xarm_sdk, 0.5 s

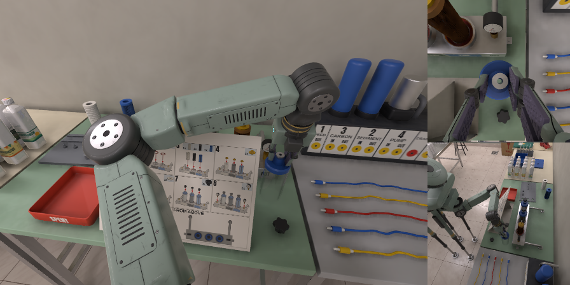R 667 -194 172, 34 -5 -94, -14 -99 0, 33. Base. Camera 243 -1 544, 79 -1 -61, -1 -100 0
arm.set_servo_cartesian([666.5, -194.4, 171.6, 180.0, -20.1, -8.1])
arm.set_gripper_position(231)
base.move(0.0, 0.0, 0.0)

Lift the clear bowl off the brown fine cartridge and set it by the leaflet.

arm.set_servo_cartesian([666.6, -194.3, 171.6, 180.0, -20.1, -8.1])
arm.set_gripper_position(311)
